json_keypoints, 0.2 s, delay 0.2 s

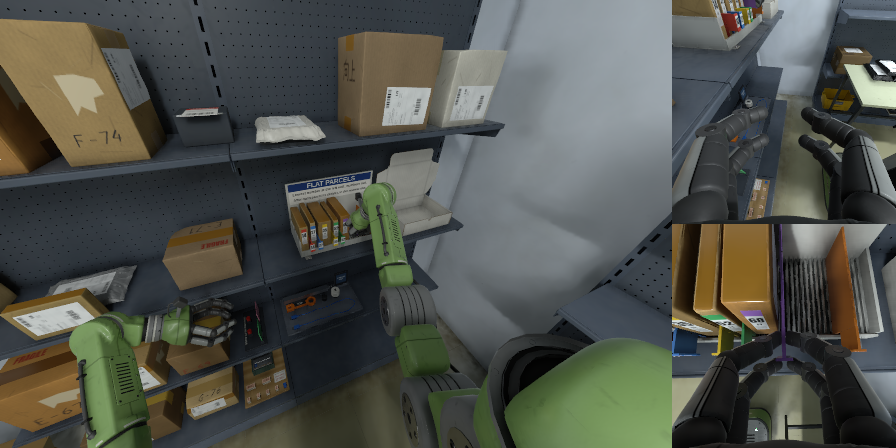R 731 -359 1132, 54 -2 -84, 0 -100 2, 0, tips 18 -7 145, 18 7 145, -18 11 147, -18 -10 147. L 566 120 1062, 10 -89 -45, -99 -11 0, 36, tips 18 26 147, 18 -26 146, -18 -26 146, -18 26 146. Base. Head -22 35. Camera 117 -32 1651, 76 -30 -58, -37 -93 0
{"right": {"points": [667.0, -356.8, 1233.1, 731.4, -348.7, 1131.6, 731.3, -368.7, 1132.0], "thumb": [18.2, -6.6, 145.3], "index": [18.4, 6.8, 145.2], "middle": [-18.4, 10.7, 146.9], "ring": [-18.4, -9.8, 146.8]}, "left": {"points": [554.3, 226.3, 1115.0, 538.4, 116.4, 1061.4, 594.5, 122.7, 1061.6], "thumb": [18.4, 26.3, 146.8], "index": [18.4, -26.1, 146.3], "middle": [-18.4, -26.0, 146.4], "ring": [-18.4, 26.1, 146.2]}, "base": [0.0, 0.0, 0.000], "head": [-0.376, 0.615]}

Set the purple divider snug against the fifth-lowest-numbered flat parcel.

{"right": {"points": [667.0, -354.8, 1232.9, 731.5, -346.2, 1131.6, 731.5, -366.6, 1131.9], "thumb": [18.2, 15.7, 131.4], "index": [18.4, -26.5, 122.8], "middle": [-18.4, -26.8, 121.4], "ring": [-18.4, 28.1, 120.8]}, "left": {"points": [553.7, 225.7, 1115.3, 537.9, 115.8, 1061.8, 594.1, 122.1, 1062.0], "thumb": [18.4, 26.4, 146.8], "index": [18.4, -26.2, 146.2], "middle": [-18.4, -25.9, 146.4], "ring": [-18.4, 26.3, 146.2]}}
